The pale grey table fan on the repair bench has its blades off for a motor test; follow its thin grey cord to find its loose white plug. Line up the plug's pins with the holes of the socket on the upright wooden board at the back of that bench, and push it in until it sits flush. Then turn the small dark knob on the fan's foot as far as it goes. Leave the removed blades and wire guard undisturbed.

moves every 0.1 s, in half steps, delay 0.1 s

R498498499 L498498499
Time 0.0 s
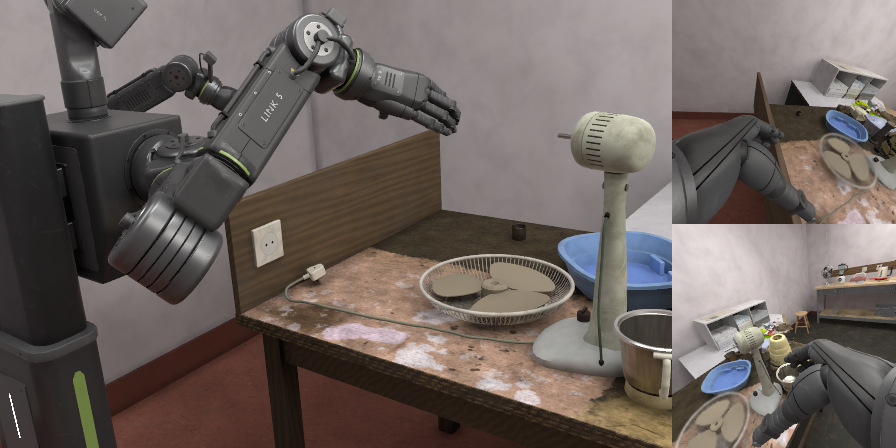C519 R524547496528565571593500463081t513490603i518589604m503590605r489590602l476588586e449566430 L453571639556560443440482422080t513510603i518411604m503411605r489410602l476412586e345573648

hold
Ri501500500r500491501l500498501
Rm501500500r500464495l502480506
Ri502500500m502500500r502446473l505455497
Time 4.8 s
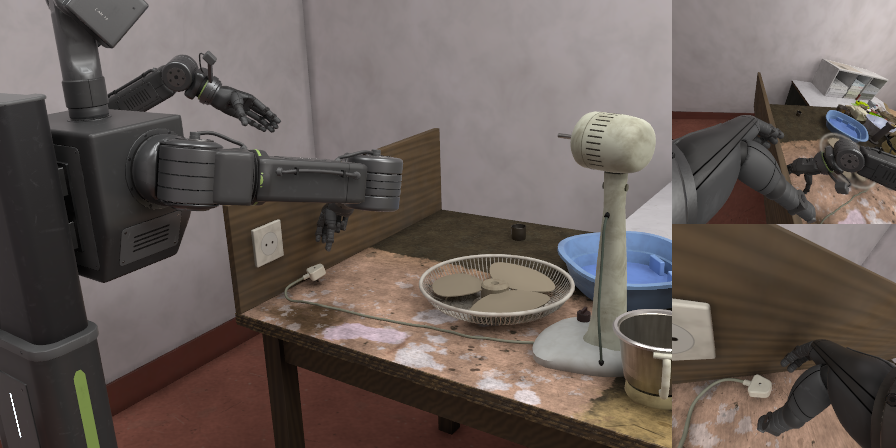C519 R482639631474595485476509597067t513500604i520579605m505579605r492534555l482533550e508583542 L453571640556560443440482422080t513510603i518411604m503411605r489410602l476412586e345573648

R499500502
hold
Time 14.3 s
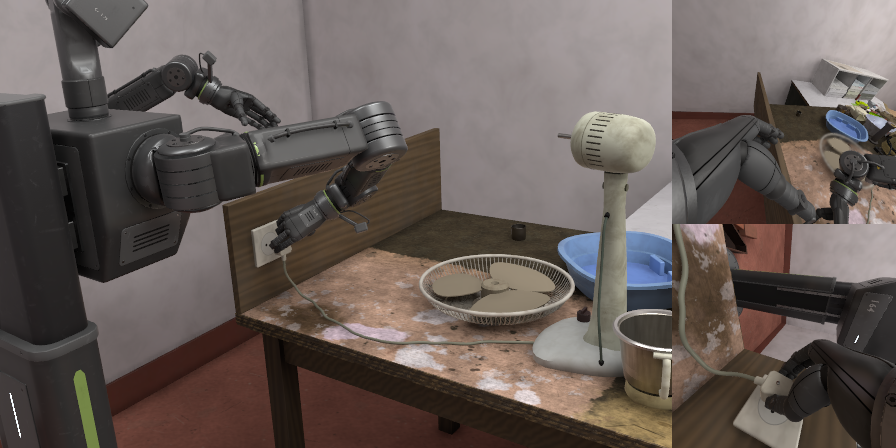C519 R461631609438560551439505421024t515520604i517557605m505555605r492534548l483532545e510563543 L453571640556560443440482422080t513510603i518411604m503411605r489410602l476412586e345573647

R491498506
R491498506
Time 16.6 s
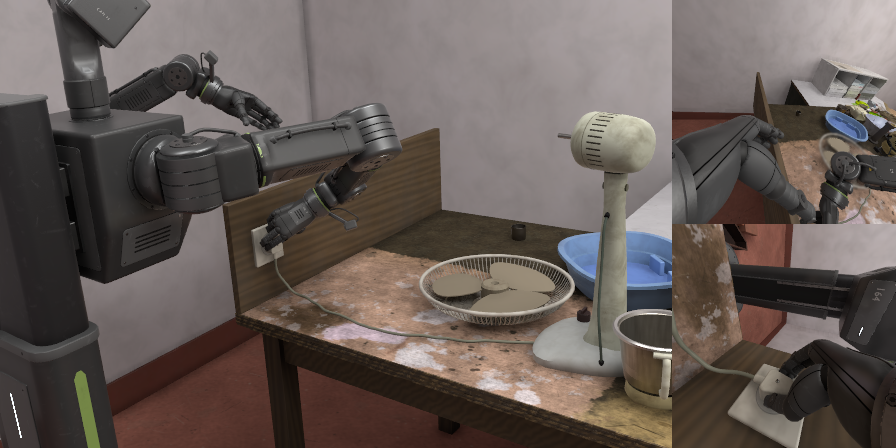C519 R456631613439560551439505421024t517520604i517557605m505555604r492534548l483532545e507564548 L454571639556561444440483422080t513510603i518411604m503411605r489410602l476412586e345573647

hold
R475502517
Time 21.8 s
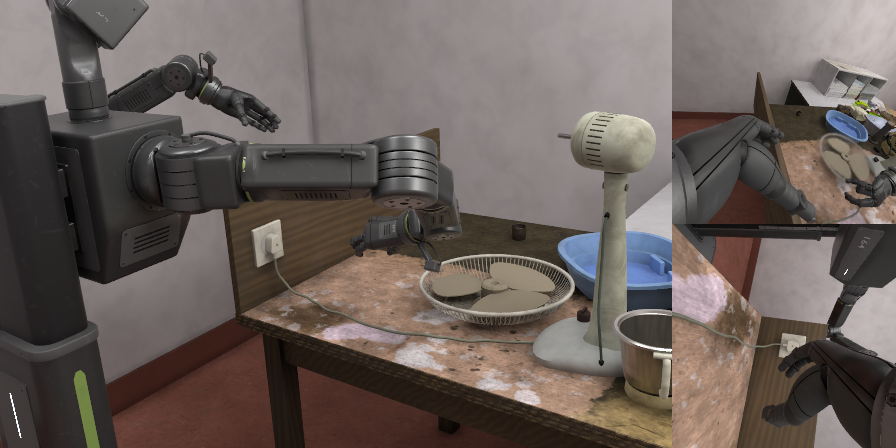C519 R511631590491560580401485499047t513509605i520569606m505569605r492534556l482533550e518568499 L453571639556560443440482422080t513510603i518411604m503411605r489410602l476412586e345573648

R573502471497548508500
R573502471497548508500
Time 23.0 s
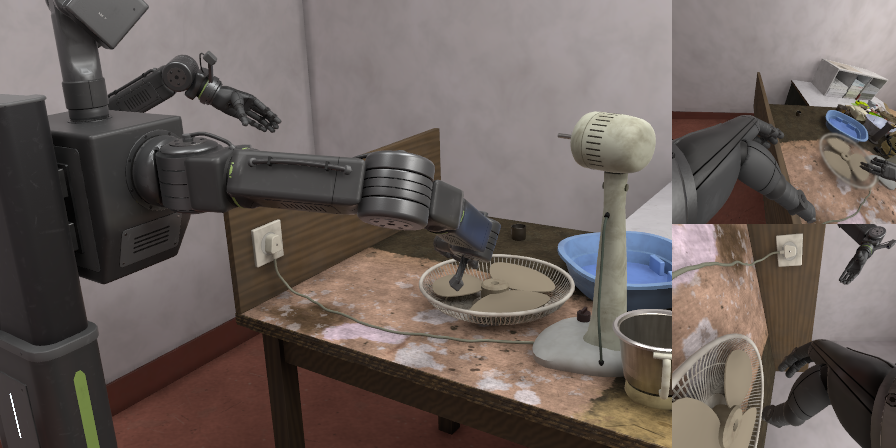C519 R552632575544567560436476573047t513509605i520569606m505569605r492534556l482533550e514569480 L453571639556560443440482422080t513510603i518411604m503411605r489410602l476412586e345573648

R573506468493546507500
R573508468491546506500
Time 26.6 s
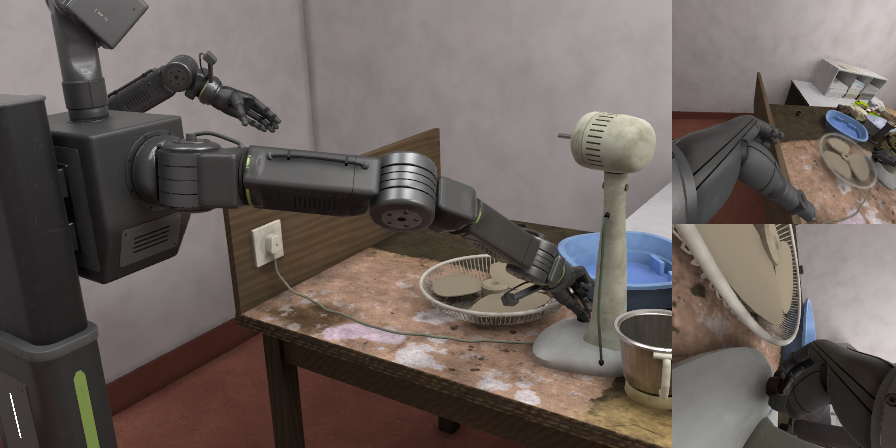C519 R601652550558581490527493596016t512524604i520553606m505551604r492533553l482533548e518576501 L453571639556560443440482422080t513510603i518411604m503411605r489410602l476412586e345573648

R501498503503542507500t505528488i497482493m500490495r500500498l500500498e502494523
R501498503506546506500r500500498l500500498
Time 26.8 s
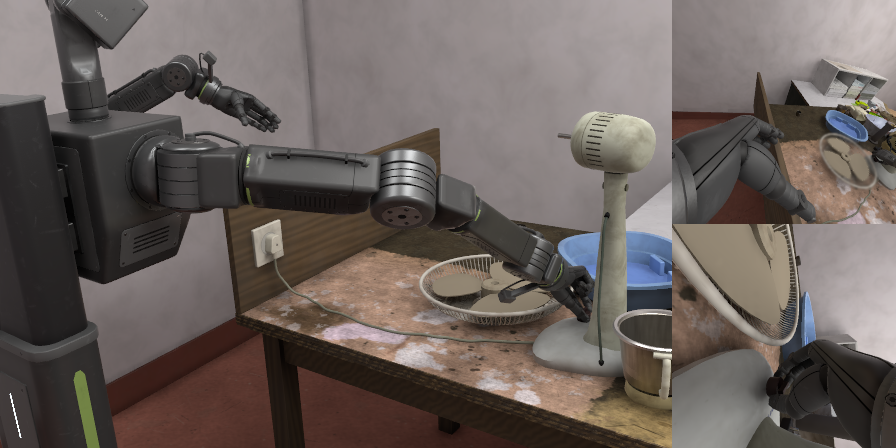C519 R601652550555582486535493593016t512524604i520553606m505551604r492534552l482534547e518575502 L453571639556560443440483422080t513510603i518411604m503411605r489410602l476412586e345573648

R501498503506548506500r500500498e499514513
R501500503506548506500r500500498l500500498
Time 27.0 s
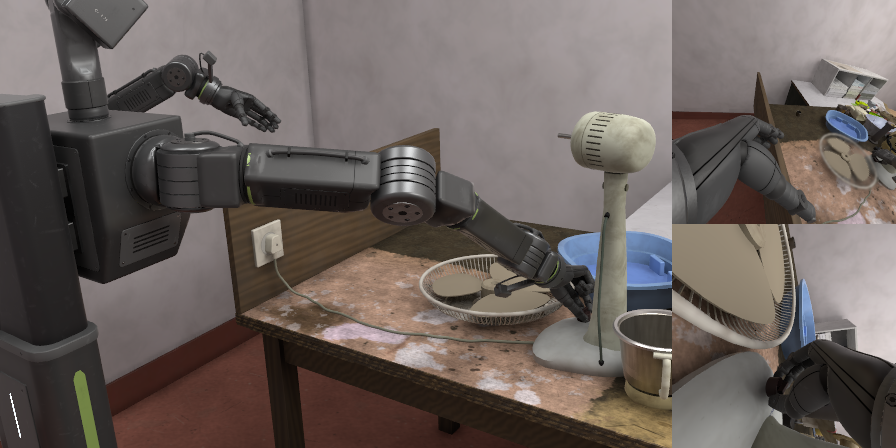C519 R601652550552583480547492588016t512523604i521553606m505551604r492533551l482533546e518574503 L453571639556560443440482422080t513510603i518411604m503411605r489410602l476412586e345573648

R501500503507548507500
R501500503508546505500
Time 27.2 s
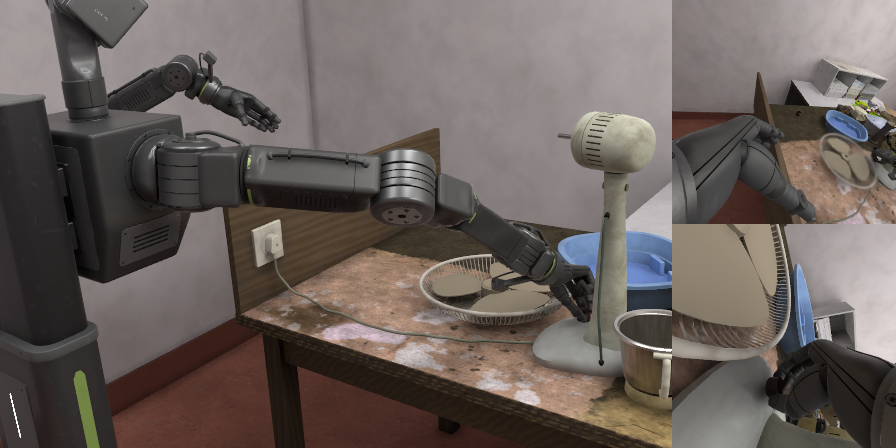C519 R601652550547584474559492580015t512523604i521552606m505551604r492533549l482534545e518575504 L453571639556560443440483422080t513510603i518411604m503411605r489410602l476412586e345573648

R501500503510546504500r500501499l500501499
R501500503509548501500
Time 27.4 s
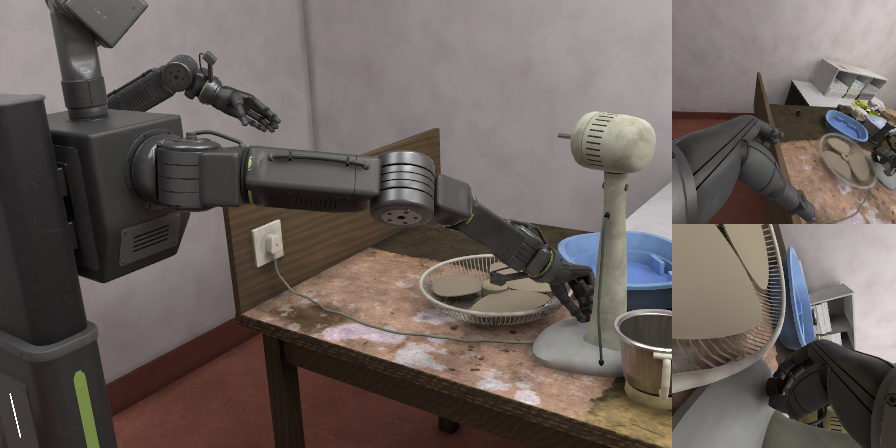C519 R601652550541586470570491571015t512523604i521552606m505551604r492533549l482533544e518576506 L453571639556560444440483422080t513510603i518411604m503411605r489410602l476412586e345573647

R501498503509548501500
R501498503510548499500t507529488r500501499l500501499
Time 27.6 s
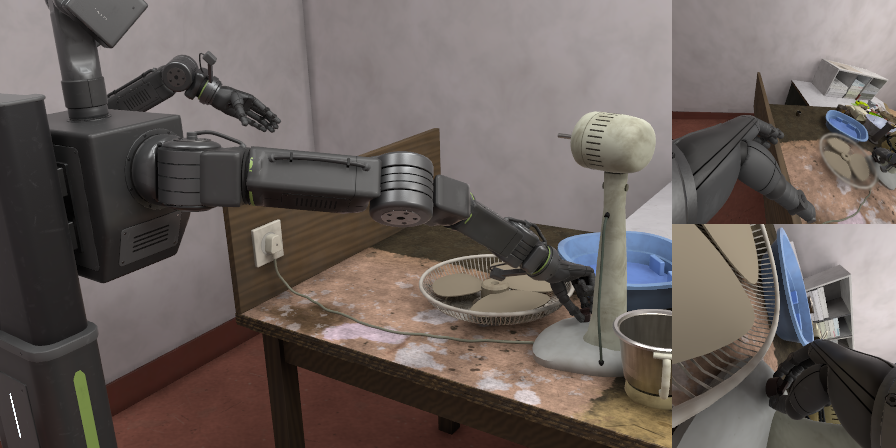C519 R601652550536587467579490561015t511523604i521552606m505551604r492534548l482534543e518577508 L453571639556560444440483422080t513510603i518411604m503411605r489410602l476412586e345573647

R501498503512546500500
R501500503511546498500
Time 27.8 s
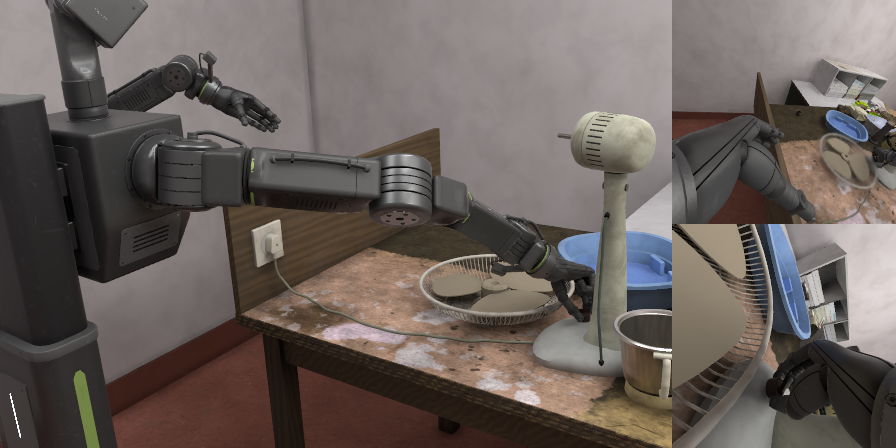C519 R601652550532588465586489549015t511523604i521552606m505550604r492534548l482535543e517578511 L453571639556560444440482422080t513510603i518411604m503411605r489410602l476412586e345573647

R501500503511546498500
R501500503510548495500t508529487r499501499
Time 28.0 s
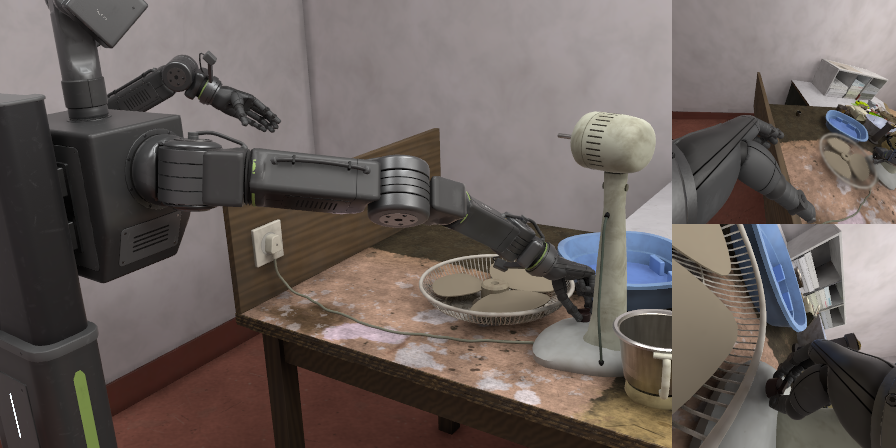C519 R601652550527589464592487537015t511523604i521552606m505551604r492535547l482535543e517580515 L453571639556560444440483422080t513510603i518411604m503411605r489410602l476412586e345573648

R501500503510544495500
R501500503509538494500
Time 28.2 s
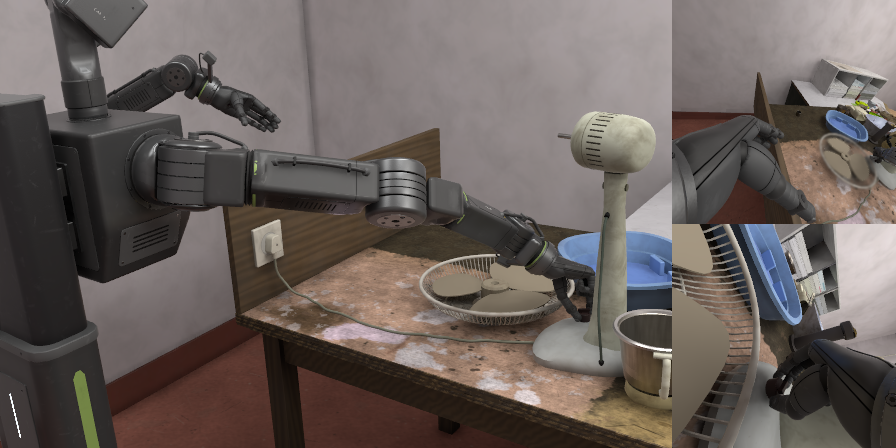C519 R601652550523590463596486523015t510523604i521551606m505550604r492535547l482535542e516581519 L453571639556560444440483422080t513510603i518411604m503411605r489410602l476412586e345573647

R499500502508528495500
R499498502t511530487
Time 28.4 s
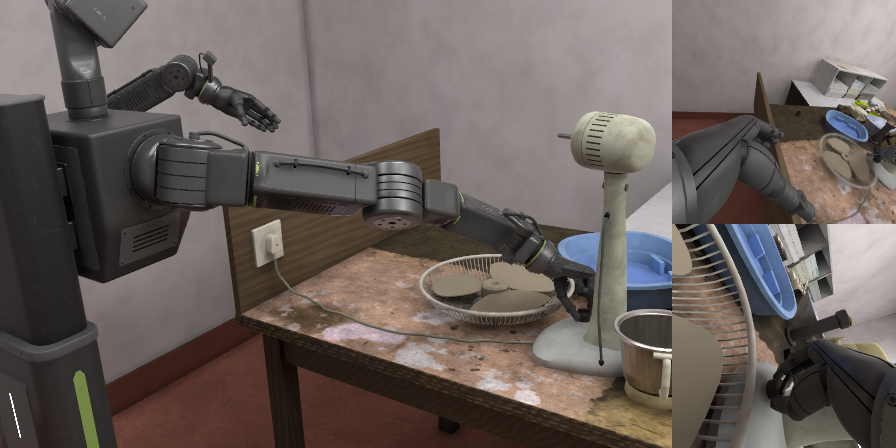C519 R601652550519591463598484511015t509523604i521551605m505551604r491536547l481535542e515583523 L453571639556560444440483422080t513510603i518411604m503411605r489410602l476412586e345573648

hold
Rt514530487
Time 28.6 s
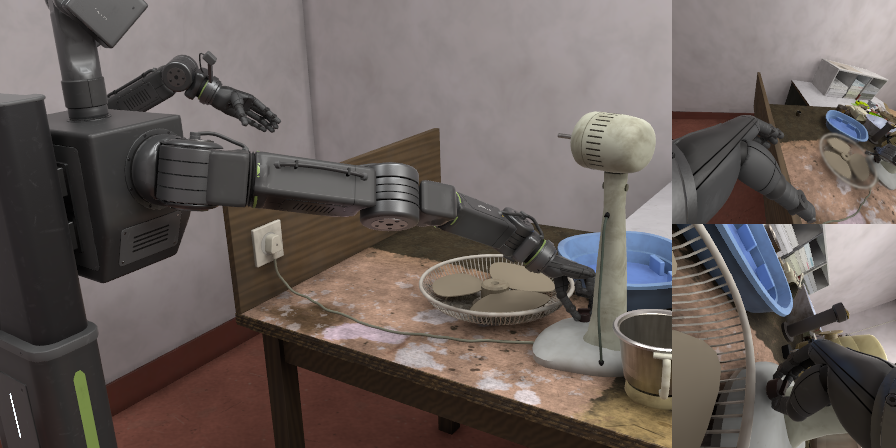C519 R601652550518591463598483505015t508523604i521551605m505551604r491536547l481535542e514585525 L453571639556560443440482422080t513510603i518411604m503411605r489410602l476412586e345573647

hold
hold
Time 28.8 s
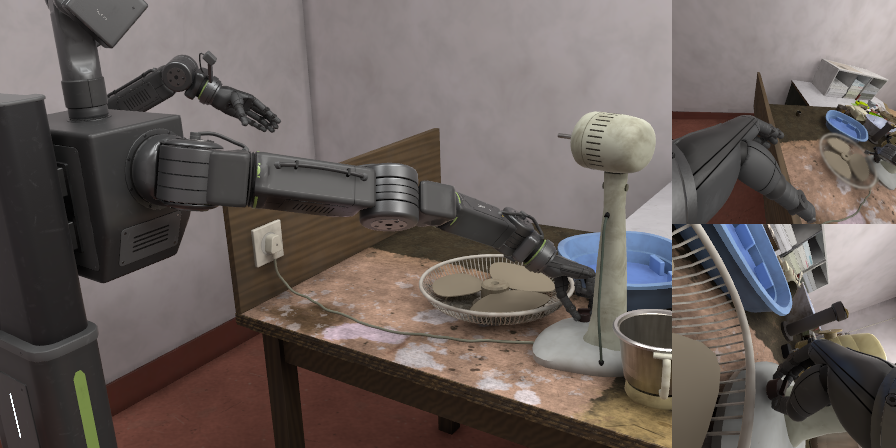C519 R601652550518591463598483504015t508523604i521551605m505551604r491536547l481535542e514585525 L453571639556560443440483422080t513510603i518411604m503411605r489410602l476412586e345573647

hold
Rt514530487i496484493
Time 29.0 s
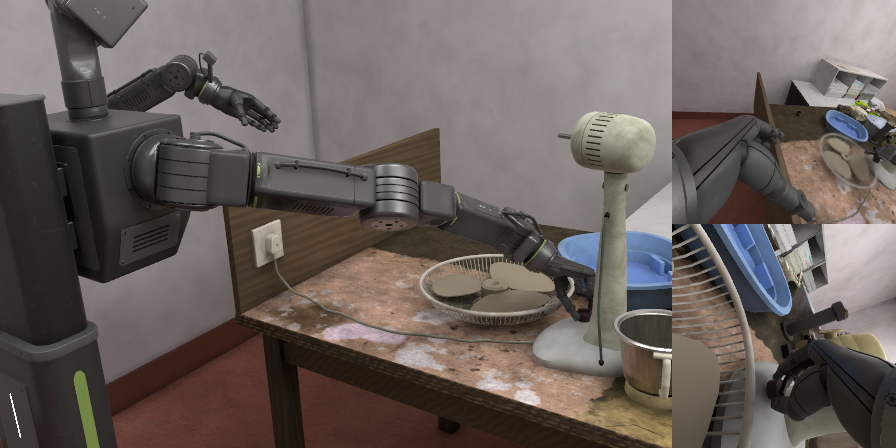C519 R601652550518591463598483504015t509523604i521551605m505551604r491536547l481535542e514585525 L453571639556560444440483422080t513510603i518411604m503411605r489410602l476412586e345573647

hold
hold
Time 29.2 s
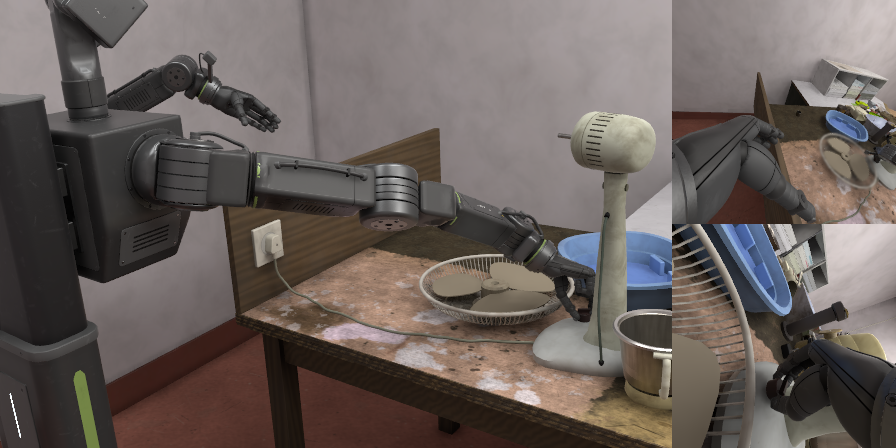C519 R601652550518591463598483504016t509523604i520551605m505551604r491536547l481535542e514585525 L453571639556560443440483422080t513510603i518411604m503411605r489410602l476412586e345573647

Rt515531487m499490496
hold
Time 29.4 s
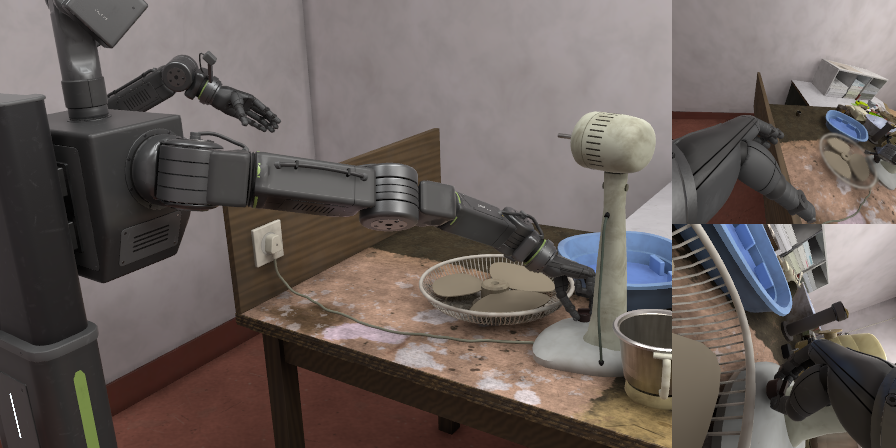C519 R601652550518591463598483504016t509523604i519551606m505551604r491536547l481535542e514585525 L453571639556560443440482422080t513510603i518411604m503411605r489410602l476412586e345573648

hold
hold
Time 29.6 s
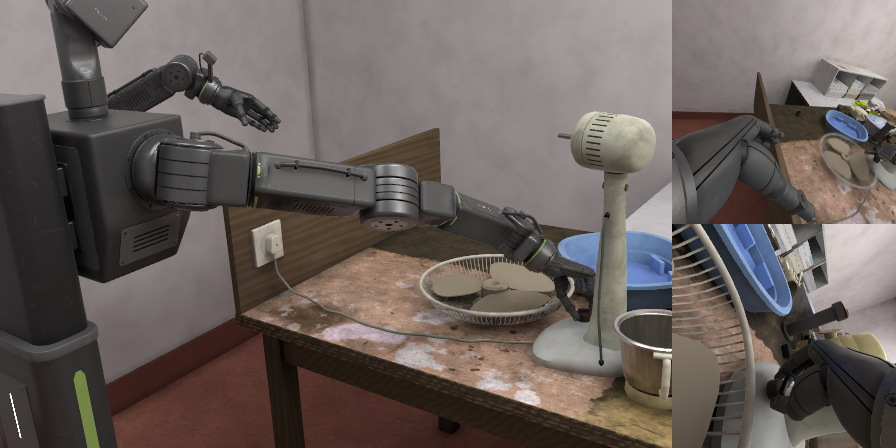C519 R601652550518591463598483504016t509523604i518552606m504551604r491536547l481535542e514585525 L453571639556560443440483422080t513510603i518411604m503411605r489410602l476412586e345573648

hold
hold
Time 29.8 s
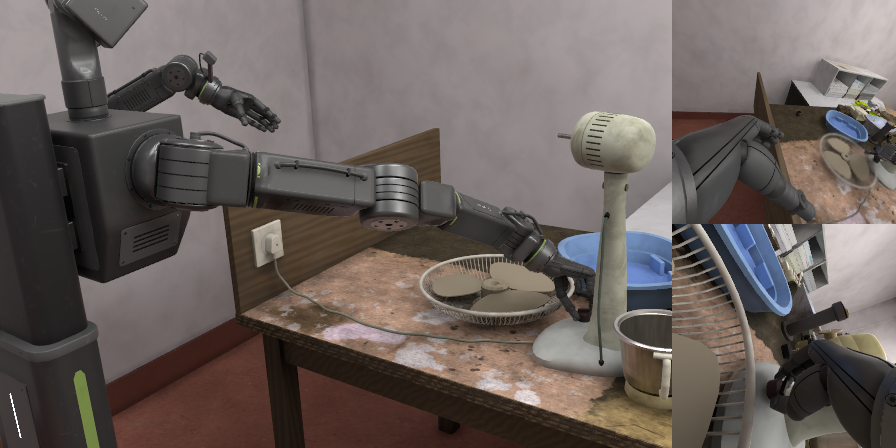C519 R601652550518591463598483504016t509523604i518552606m504551604r491536547l481535542e514585525 L453571639556560443440483422080t513510603i518411604m503411605r489410602l476412586e345573648

Rt516531486
hold
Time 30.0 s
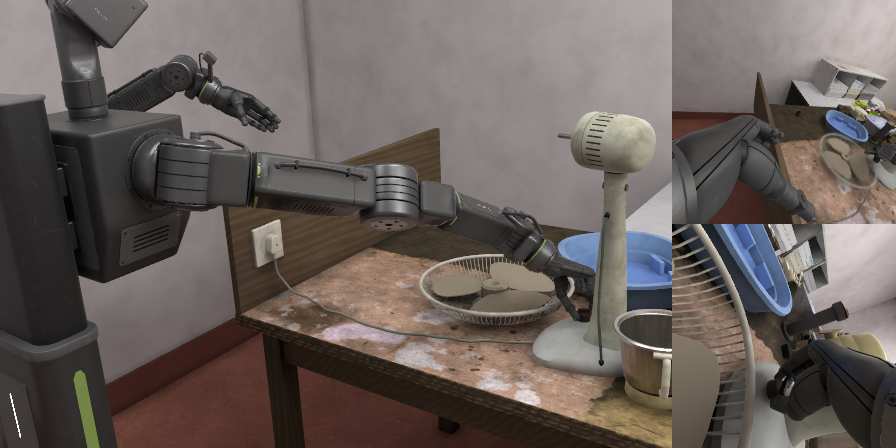C519 R601652550518591463598483504016t509523604i518552606m504551604r491536547l481535542e514585525 L453571639556560443440483422080t513510603i518411604m503411605r489410602l476412586e345573648

hold
hold
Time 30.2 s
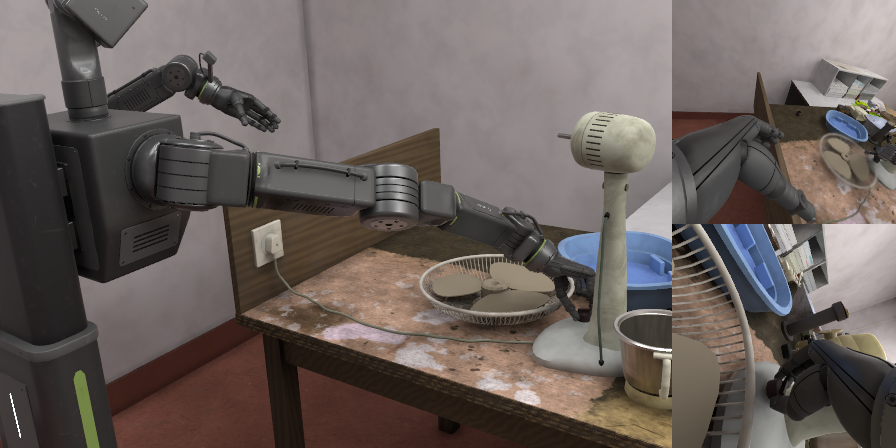C519 R601652550518591463598483504016t510523604i518552606m504551604r491536547l481535542e514585525 L453571639556560443440483422080t513510603i518411604m503411605r489410602l476412586e345573647

hold
hold
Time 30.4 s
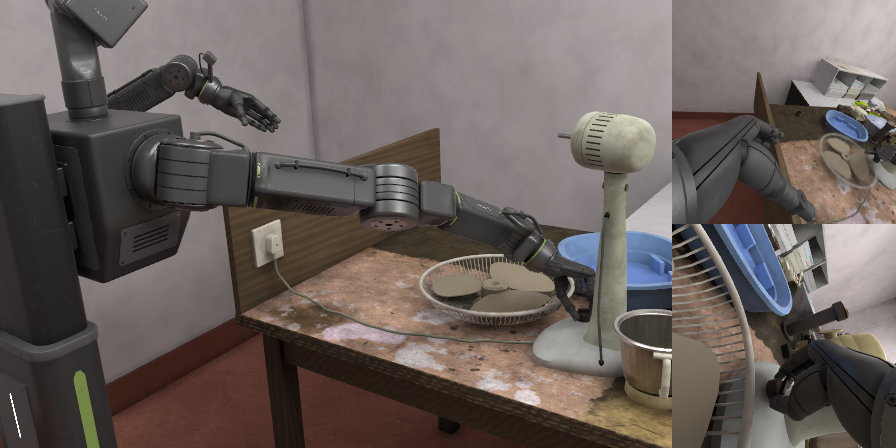C519 R601652550518591463598483504016t510523604i518552606m504551604r491536547l481535542e514585525 L453571639556560443440483422080t513510603i518411604m503411605r489410602l476412586e345573647

hold
hold
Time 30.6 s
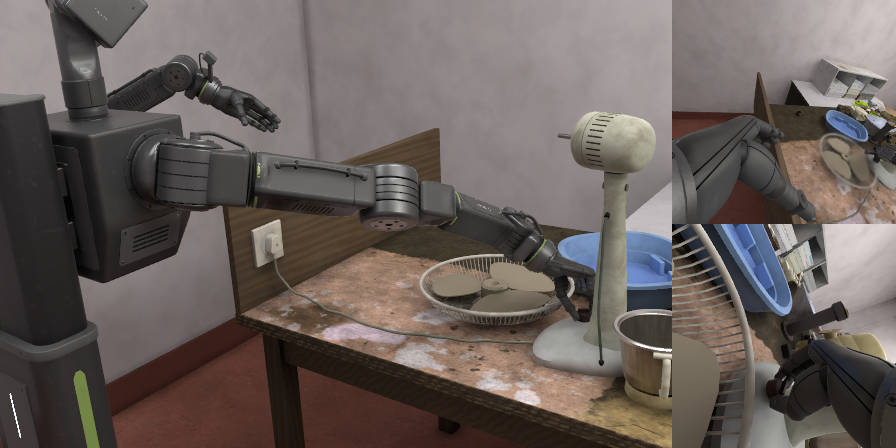C519 R601652550518591463598483505016t510523604i518552606m504551604r491536547l481535542e514585525 L453571639556560443440483422080t513510603i518411604m503411605r489410602l476412586e345573647

hold
hold
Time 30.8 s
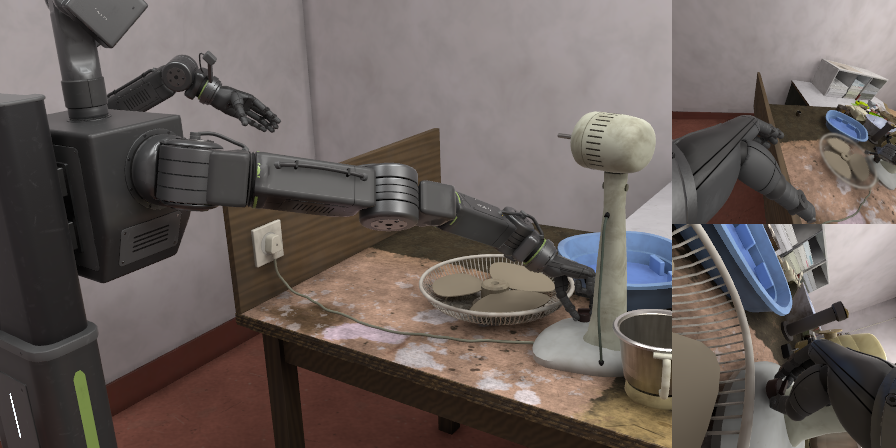C519 R601652550518591463598483505016t510523604i518552606m504551604r491536547l481535542e514585525 L453571639556560443440483422080t513510603i518411604m503411605r489410602l476412586e345573647

hold
hold
